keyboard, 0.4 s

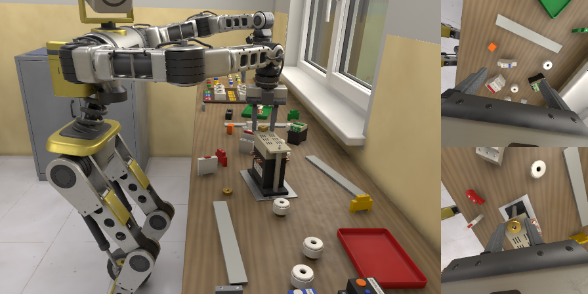R 136 345 980, 0 100 0, 100 0 -1, 42. L 153 277 1321, 0 100 0, 98 0 22, 110. Base. Camera 502, 1 39 92, 100 -3 0

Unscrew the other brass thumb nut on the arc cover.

R> e1 x40
